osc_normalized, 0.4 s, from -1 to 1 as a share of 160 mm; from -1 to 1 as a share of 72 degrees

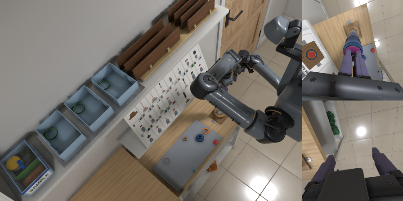R 451 -268 123, 0 0 -100, 0 -100 0, 94. L 400 23 368, 0 -1 -100, -87 50 -1, 11. Base. Camera -17 803 1694, 45 -28 -85, -72 -67 -16

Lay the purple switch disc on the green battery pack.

[0.000, 0.000, 0.000, 0.000, 0.000, 0.000, -1.00, -0.001, -0.002, -0.047, 0.000, 0.000, 0.000, 0.46, 0.000, 0.000, 0.000]
